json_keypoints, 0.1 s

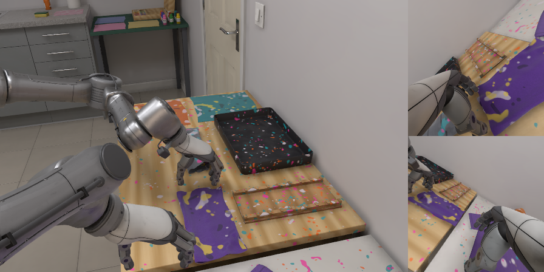R 516 -241 933, 0 14 -99, 100 0 0, 77, tips 11 4 134, 25 98 136, 6 98 135, -11 98 132. L 656 75 842, -9 12 -99, -100 0 9, 73, tips 11 -7 134, 25 -96 135, 7 -96 135, -11 -96 132. Base. Camera 522 -700 1427, 17 85 -49, 97 -22 -4
{"right": {"points": [516.6, -257.3, 1052.1, 467.8, -240.7, 933.3, 565.0, -240.5, 933.1], "thumb": [11.0, 4.2, 133.9], "index": [25.1, 97.8, 135.5], "middle": [6.2, 97.5, 135.3], "ring": [-11.3, 98.1, 131.6]}, "left": {"points": [666.8, 60.8, 960.4, 609.6, 75.3, 846.0, 702.4, 74.9, 837.5], "thumb": [11.4, -6.6, 134.2], "index": [24.8, -96.2, 135.2], "middle": [6.6, -95.8, 135.3], "ring": [-11.5, -96.0, 131.6]}, "base": [0.0, 0.0, 0.000]}

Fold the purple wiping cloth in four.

{"right": {"points": [516.7, -257.1, 1051.9, 467.8, -240.7, 933.2, 565.1, -240.4, 933.0], "thumb": [11.4, 4.0, 133.9], "index": [25.0, 97.1, 135.4], "middle": [6.1, 97.1, 135.2], "ring": [-11.2, 98.3, 131.6]}, "left": {"points": [665.0, 60.0, 965.7, 609.1, 76.9, 850.9, 701.9, 69.0, 842.7], "thumb": [11.6, -6.2, 134.2], "index": [24.8, -95.2, 135.2], "middle": [6.6, -96.2, 135.3], "ring": [-11.4, -96.5, 131.6]}}
